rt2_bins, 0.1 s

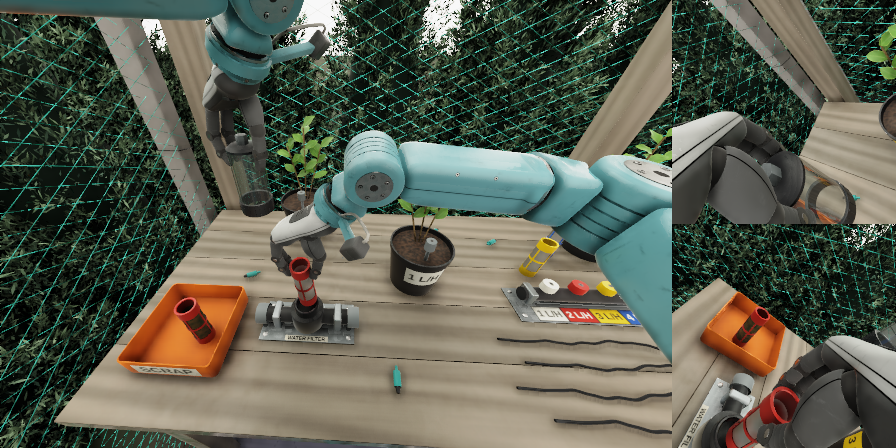R 470 33 176, 0 0 -100, 36 93 0, 28, tips 15 24 124, 21 67 126, 4 67 125. L 569 109 341, 0 0 -100, -62 -79 0, 47, tips 15 -15 124, 21 -78 125, 4 -76 125. Base. Camera 204 -7 481, 79 -7 -61, -9 -100 0

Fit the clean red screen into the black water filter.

0 129 128 128 130 132 128 221 128 128 128 128 128 128 128 128 128 128 128 128 128 128 128 170 128 128 128 128 128 128 128 128 128 128 128 128
